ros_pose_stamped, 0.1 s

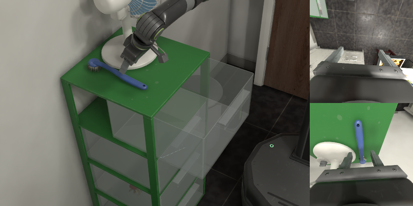R 447 -556 964, 0 -47 -88, 100 0 0, 56. L 642 234 1049, 0 0 -100, 0 100 0, 110. Camera 1346 203 1884, -59 -43 -68, -55 83 -5
right_pose: {position: {x: 0.4465, y: -0.5555, z: 0.9643}, orientation: {x: 0.686, y: 0.686, z: -0.172, w: 0.172}}
right_gripper: {position: 0.0563}
left_pose: {position: {x: 0.6415, y: 0.2339, z: 1.0494}, orientation: {x: 0.000, y: -1.000, z: -0.001, w: 0.001}}
left_gripper: {position: 0.1100}

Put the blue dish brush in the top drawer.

right_pose: {position: {x: 0.4459, y: -0.5647, z: 0.9500}, orientation: {x: 0.689, y: 0.683, z: -0.173, w: 0.170}}
right_gripper: {position: 0.0473}
left_pose: {position: {x: 0.6414, y: 0.2341, z: 1.0494}, orientation: {x: 0.000, y: -1.000, z: 0.000, w: 0.001}}
